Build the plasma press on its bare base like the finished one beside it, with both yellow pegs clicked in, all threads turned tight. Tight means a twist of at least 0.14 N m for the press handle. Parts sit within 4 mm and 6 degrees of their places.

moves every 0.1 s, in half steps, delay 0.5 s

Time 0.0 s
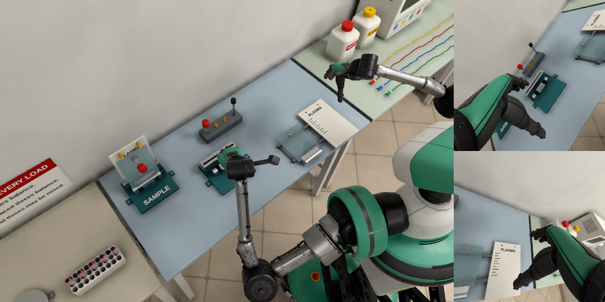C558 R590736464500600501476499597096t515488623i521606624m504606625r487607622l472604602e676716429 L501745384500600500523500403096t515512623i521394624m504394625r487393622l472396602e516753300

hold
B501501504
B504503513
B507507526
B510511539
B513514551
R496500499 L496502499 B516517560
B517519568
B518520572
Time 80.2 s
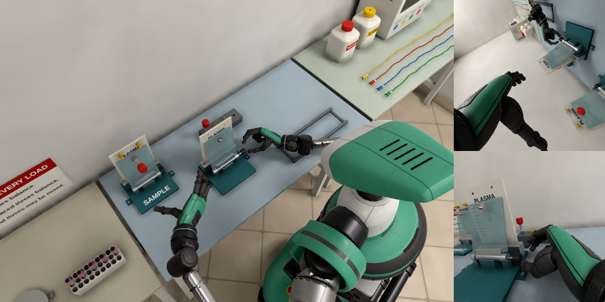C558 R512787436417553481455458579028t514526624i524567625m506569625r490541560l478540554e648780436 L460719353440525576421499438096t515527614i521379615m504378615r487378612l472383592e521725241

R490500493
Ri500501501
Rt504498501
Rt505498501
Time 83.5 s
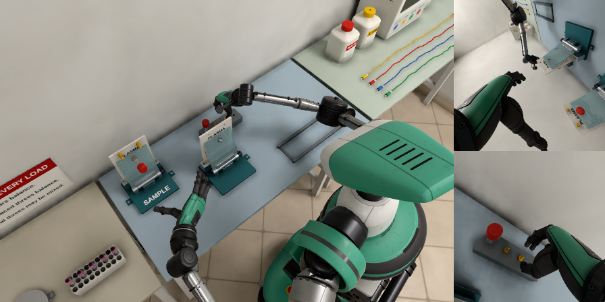C558 R489777468497600499438499579034t515523624i524571626m507571625r490540566l479539560e588752448 L460719353440525576421499438096t515527614i521379615m504378615r487378612l472383592e521724241

R505530498498500499500
R505532498
R503524499
R503518499
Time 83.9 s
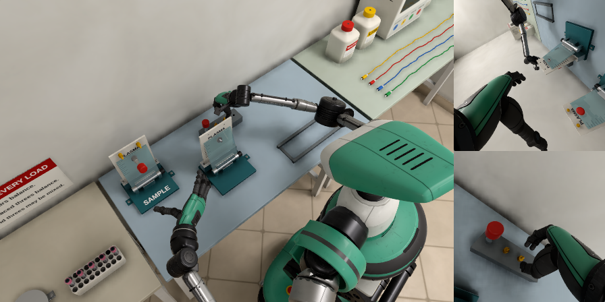C558 R488778469499600500438499579034t515523624i524571626m507571625r490540566l479539560e587751447 L460719353440525576421499438096t515527614i521379615m504378615r487378612l472383592e521724241

R502512501
R500506500
hold
hold
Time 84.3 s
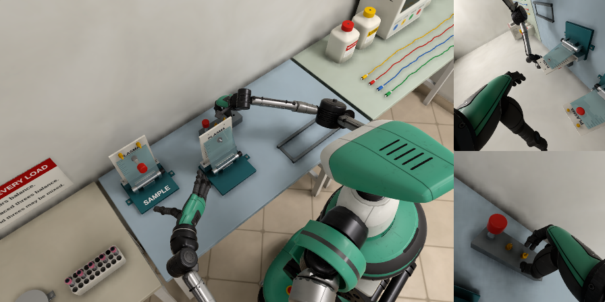C558 R489784469500600500438500579034t515523624i524571626m507571625r490540566l479539560e588754447 L460719353440525576421499438096t515527614i521379615m504378615r487378612l472383592e521724241

hold
Rt500505500i500494500m500495500
hold
Rt500505500i500494500m500495500
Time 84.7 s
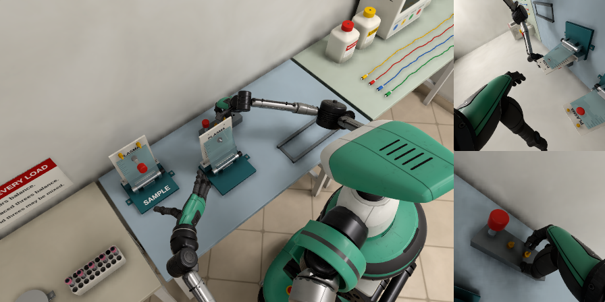C558 R489786469500600500438500579034t515523624i524571626m507571625r490540566l479539560e589755446 L460719353440525576421499438096t515527614i521379615m504378615r487378612l472383592e521724241

Rt500505500i500494500m500495500
Rt500505500i500494500m500495500
Rt500504500i500493500m500495500
Rt500505500i500493500m500495500
Rt500505500i500493499m500495500
Rt500505500i500493499m500495500
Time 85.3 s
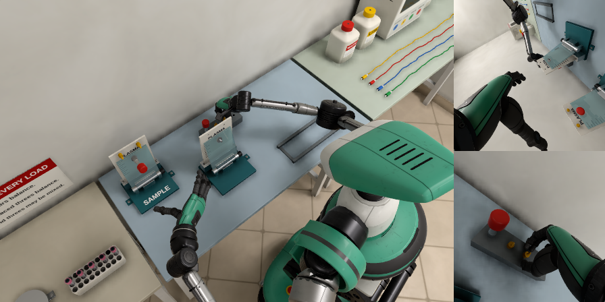C558 R489786469500600500438500579023t515527624i524565626m507566625r490540566l479539560e589755446 L460719353440525576421499438096t515527614i521379615m504378615r487378612l472383592e521724241

Rt500500499i500498500m500497500
Rt501509497i498496498m499497498r500500499l500500499
Rt502517494i497492497m499493496r500500497l501500497
Rt502520493i498491496m499492496
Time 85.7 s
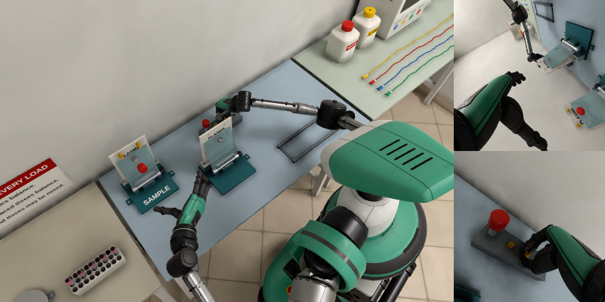C558 R489786469500600500438500579011t515533625i524557626m507560625r490540566l479539560e589755446 L460719353440525576421499438096t515527614i521379615m504378615r487378612l472383592e521724241

Ri498490496m500492496r500500497l501501497
R500494500m500491496r500500497
R500486500r500500497l500500498
R502468496501502498500r500500497l500500498e496482507
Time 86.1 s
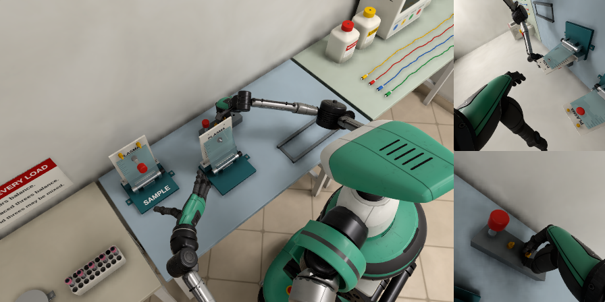C558 R489786469500600500438500579006t515534624i524554626m506557626r490540566l478539560e589755446 L460719353440525576421499438096t515527614i521379615m504378615r487378612l472383592e521724241

R504448493t501515495i498493497m499492496r500500497l500500498
R507426486500500500500t501514495l500501498
R509406478502498501500r500501498l500501498
R513402471511498506500r500501498l500501498
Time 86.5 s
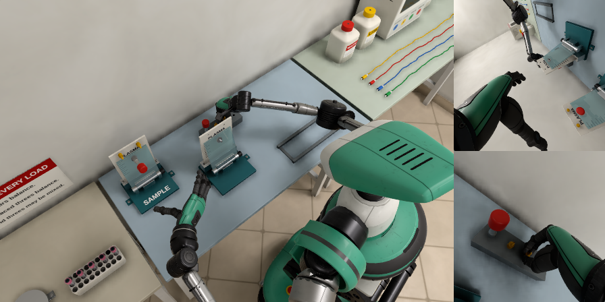C558 R489786469500600500438500579003t515537624i524553625m506557625r490540562l479540556e589755446 L460719353440525576421499438096t515527614i521379615m504378615r487378612l472383592e521724241

R512408468520496510500t502516494i498493497
R512418468528494512500t502518494i497492497m500491496r499501499l500501499e511478513
R511424465531494514500t502520492i497491496m500490495e513478514
R510428463532492517500i497490496m500489495r500502499
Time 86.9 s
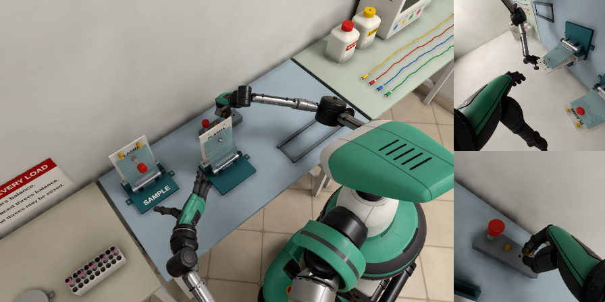C558 R490775467500600500439500579003t515537624i524552625m506557625r490540559l479540553e588750448 L460719353440525576421499438096t515527614i521379615m504378615r487378612l472383592e521725241

R511432461530492516500t502517493i498491496m500490495
R511432458530492516500t502518493
R510434455533494515500t502519493i497490496m499489495
R510438451533494515500m499489494
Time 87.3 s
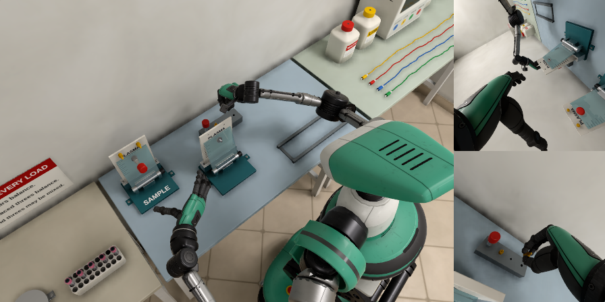C558 R492758462495599511437488577003t515537624i524552625m506557625r490541557l478541551e589745450 L460719353440525576421499438096t515527614i521379615m504378615r487378612l472383592e521725241

R508442446532492517500t501513496i498494498m500492496
R506450440532492517500t502515495i498492497m500491496e490478497
R505458435532494517500e485476494
R503468429532494517500t501514495i498493497m500492496
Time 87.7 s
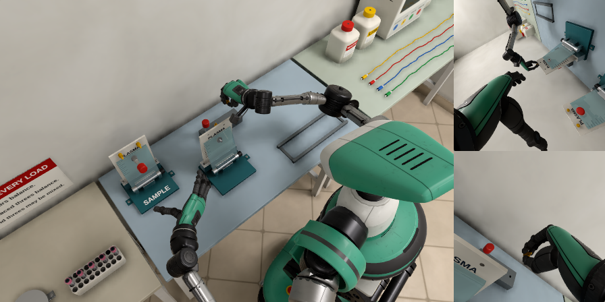C558 R494740453480591536436460566003t515537624i524552625m506558625r490543556l478542551e591742452 L460719353440525576421499438096t515527614i521379615m504378615r487378612l472383592e521725241

R500482423533492515500
R495498423533492515500t502515495m500491496
R491516426532494517500t502516494i498492497
R487532430530494516500t502517494m499490495e471504478
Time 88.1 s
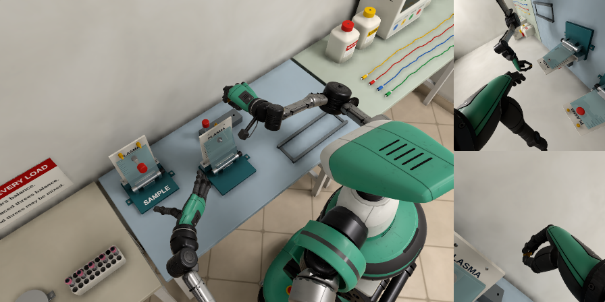C558 R496727442467576556440438550003t515537624i524553625m506557625r490543556l478542551e589738452 L460719353440525576421499438096t515527614i521379615m504378615r487378612l472383592e521725241

R481546436533492515500e474506477
R477556449533492515500e475512478
R474564464532492517500e480524478
R469566477530492516500e491546479
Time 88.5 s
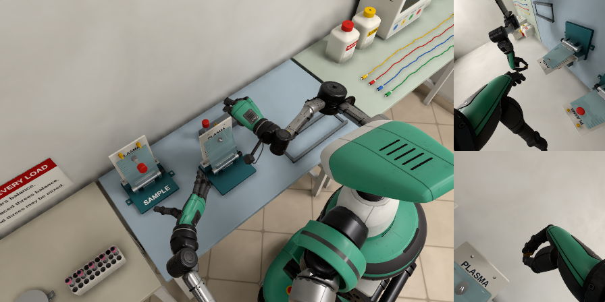C558 R495722426456556570446421529003t514537624i523553625m506558625r490543556l478542551e584735449 L460719353440525576421499438096t515527614i521379615m504378615r487378612l472383592e521724241

R466564491528492515500e500562482
R471556503525494513500e505552487
R477542509520496510500t502519493i498490496m500489495
R484524510512496506500
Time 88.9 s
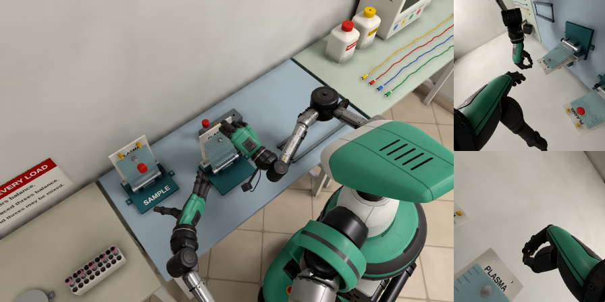C558 R491730413447531578456411506003t514537624i523553625m505558625r490543556l478542551e578737444 L460719353440525576421499438096t515527614i521379615m504378615r487378612l472383592e521725241

Rm500488494
Rt501512496i498495498m500491496
R502498501500500500500
hold
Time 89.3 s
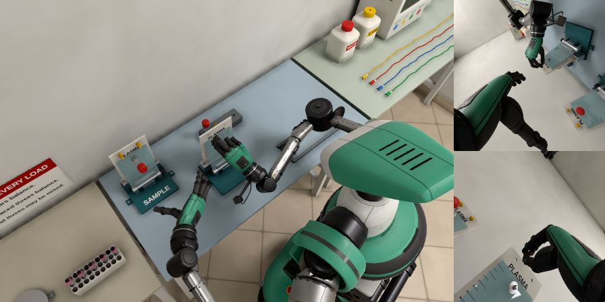C558 R484743411441508580466407484003t514537624i523553625m505558625r490543556l478542551e577748440 L460719353440525576421499438096t515527614i521379615m504378615r487378612l472383592e521725241

R501500503
R499500506
R497500510502500501500
R496500512
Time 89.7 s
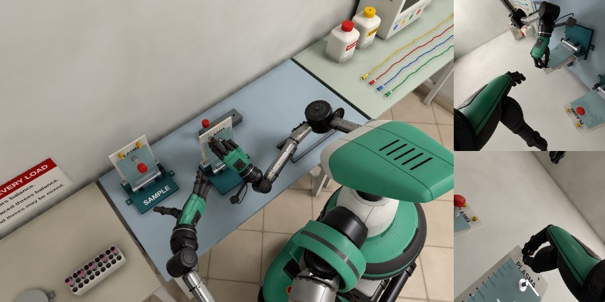C558 R482746412439502579469407478002t514537624i524551625m505558625r490543556l478542551e577749439 L460719353440525576421499438096t515527614i521379615m504378615r487378612l472383592e521725241

R497500510
R495500509499500502500
R494500508
R495500506
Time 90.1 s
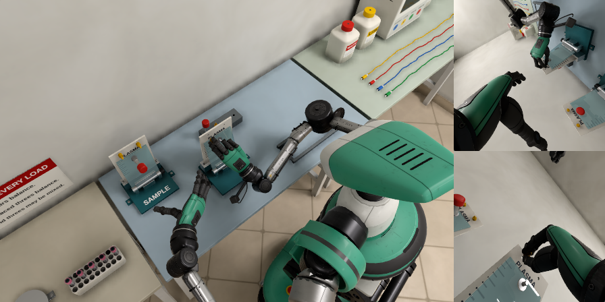C558 R482746412439501579469407478003t514537624i524552625m505558625r490543556l478542551e577749440 L460719353440525576421499438096t515527614i521379615m504378615r487378612l472383592e521725241

R495498506
R495498509
R494498512
R491500513t501515494i498494497m500489494
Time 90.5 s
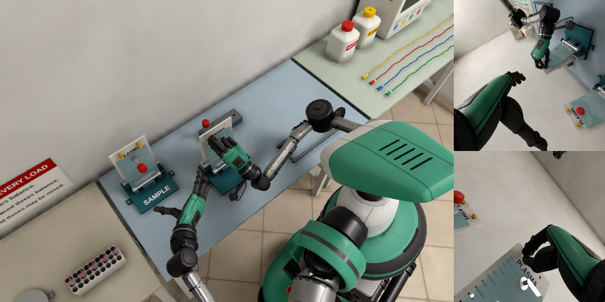C558 R481746415439500579470407477003t514537624i524552625m505558625r490543556l478542551e578749440 L460719353440525576421499438096t515527614i521379615m504378615r487378612l472383592e521725241

R489500517500502500500t501517494i498493497
R489502517t502519493i498492497m500488494
R488502519
R486502522
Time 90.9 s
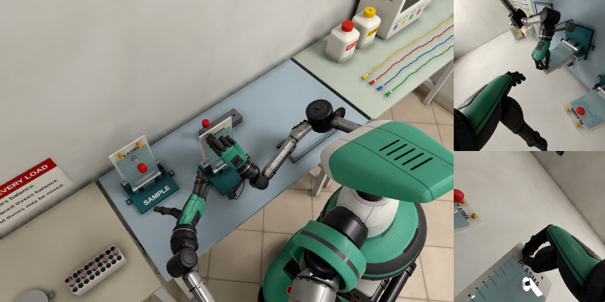C558 R480746416439500579470407477003t514537624i524552625m505558625r490543556l478542551e578749440 L460719353440525576421499438096t515527614i521379615m504378615r487378612l472383592e521725241

R484502526
R498502504500500500500t503520492i498492496m500490496
R500502504
hold
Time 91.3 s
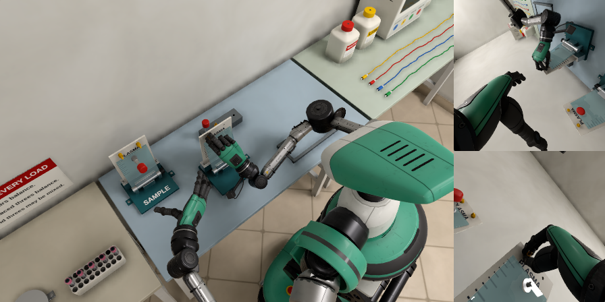C558 R479746416439500579471407477002t514537624i523551625m505558624r490543556l478542551e577749440 L460719353440525576421499438096t515527614i521379615m504378615r487378612l472383592e521725240

hold
hold
hold
R499500506t503517493i498494497
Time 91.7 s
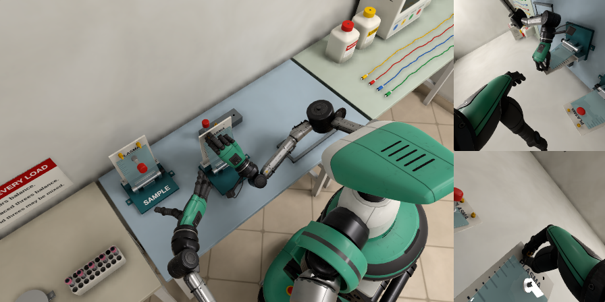C558 R479746417439500579471407477002t514537624i524551625m505558625r490543556l478542551e578749440 L461719352440525576421499438096t515527614i521379615m504378615r487378612l472383592e521725241

R501500503t501508498i499497499m500495498
R503500499t500499500i499500500m499500500
R505500496t500499500i500501500m500501500
R507500495t500498500i500501500m500501500
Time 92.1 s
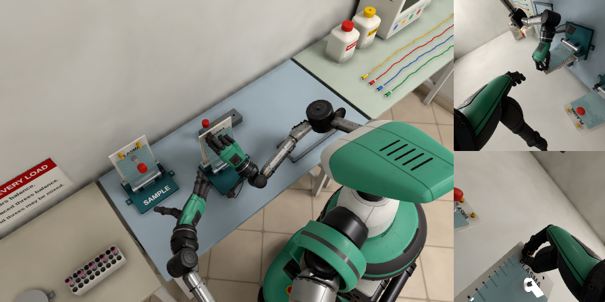C558 R478746417439500579471407477001t514538623i524550624m505558625r490543556l478542551e578749440 L460719353440525576421499438096t515527614i521379615m504378615r487378612l472383592e521725241

R508500493t500498500i500502500m501502500
Rt500497500i500503500m500503500
Rt500498500m500503500
R501498498500502500500i500502499m500502499
Rm500499500
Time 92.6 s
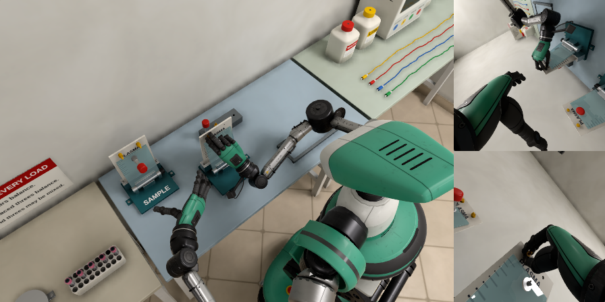C558 R479746417439500579471407477005t514536624i524552625m505560625r490543556l478542551e578749440 L460719353440525576421499438096t515527614i521379615m504378615r487378612l472383592e521725241

Ri500501499m500498500
Rt501499500i499504501m501500500r500498504l500498504
Rt501504501i499500502m501496500r500497510l501497509
Rt501503500m501495500
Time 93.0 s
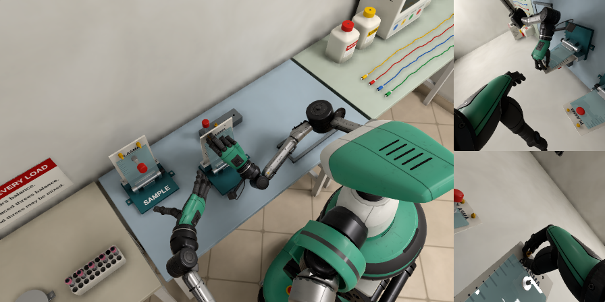C558 R480746416439500579471407477010t514534624i524555625m505563625r490543556l478542551e578750440 L460719353440525576421499438096t515527614i521379615m504378615r487378612l472383592e521725241

Rt500504500i500496500
Rt500505500i500494500m500500499
Ri500495500m500501500
Rt500504500
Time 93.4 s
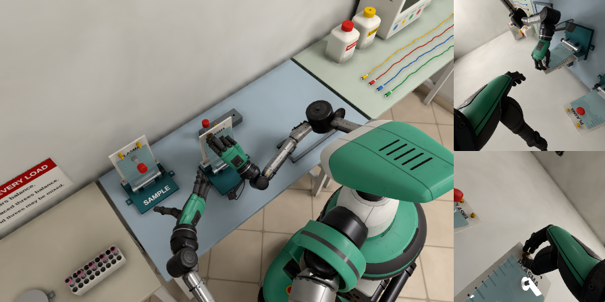C558 R480746416440500580470407477011t514533624i524557624m505562625r490542557l478541552e578750440 L460719353440525576421499438096t515527614i521379615m504378615r487378612l472383592e521725241

Rt500502499i499497499m500498500l500500499
Rt501505498i499497499m500496499r500500498l500500498
R498500504r500500497l501500497
R495500506t501505498i500497499m500495498r500500497
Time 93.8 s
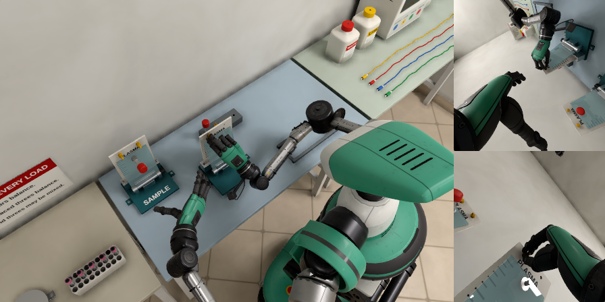C558 R480746416440500580470407477003t515538624i524553626m506559625r490540566l479539560e578750440 L460719353440525576421499438096t515527614i521379615m504378615r487378612l472383592e521725241

R493500510t501506498r500500497l501500497
R491500513i499496498r500500497
R490502515t501507498r500500497l500500498
R488502519t501508498m500495499r500501497l500501498
R486502522l500501498
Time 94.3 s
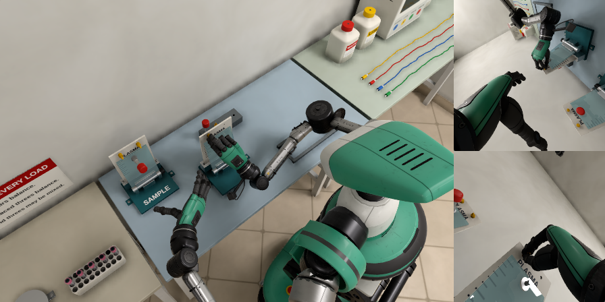C558 R480746416439500580470407477000t515540624i523550626m506559625r490540563l479539557e578750440 L460719353440525576421499438096t515527614i521379615m504378615r487378612l472383592e521725241

R484502526r499501498l500501498
R481502528r499501498l500501498
R495504504500500500500
R497502505
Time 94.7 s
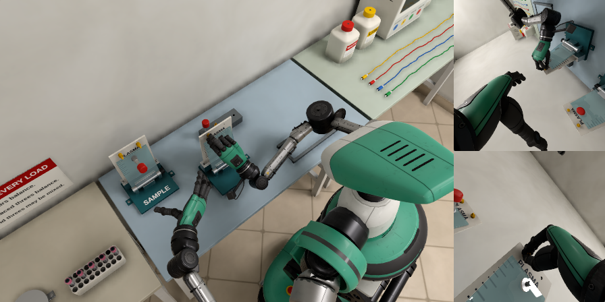C558 R479746416439500579471407477000t515540624i523549625m506558625r491540560l479539555e578750440 L461719352440525576421499438096t515527614i521379615m504378615r487378612l472383592e521725240

Rt501507497m499496498r500502499l500501500
R495502509
hold
hold
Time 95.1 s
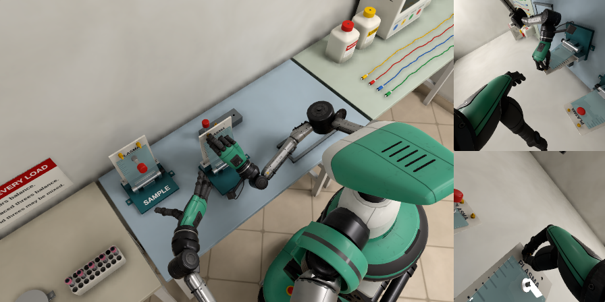C558 R479746416439500579471407477000t515540624i523549625m507558625r490541557l479541552e578750440 L461719352440525576421499438096t515527614i521379615m504378615r487378612l472383592e521725240

R498500508t501506499
R504500500499502497500t501503500i500499500m500498500
R513498489t500499500i500501500m500499500
R522492475496500498500m500501500
